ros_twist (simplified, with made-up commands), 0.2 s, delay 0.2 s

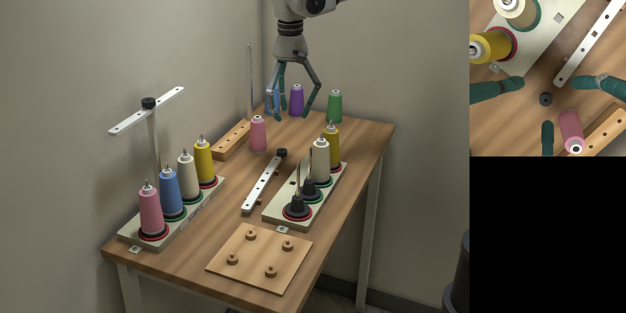R 534 -250 165, 0 0 -100, 96 26 0, 61, tips 0 -37 199, 32 18 199, -32 18 199. Base. Camera -1 799 714, 48 -72 -50, -84 -54 -4

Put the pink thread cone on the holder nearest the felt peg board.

twist: {linear: {x: 0.184, y: -0.075, z: -0.044}, angular: {x: 0.00, y: 0.00, z: 0.00}}
gripper: {position: 0.061}
thumb: {thumb_x: 0.000, thumb_y: 0.000, thumb_z: 0.000}
index: {index_x: 0.000, index_y: 0.000, index_z: 0.000}
middle: {middle_x: 0.000, middle_y: 0.000, middle_z: 0.000}
cmd_vel: {linear: {x: 0.000, y: 0.000}, angular: {z: 0.00}}
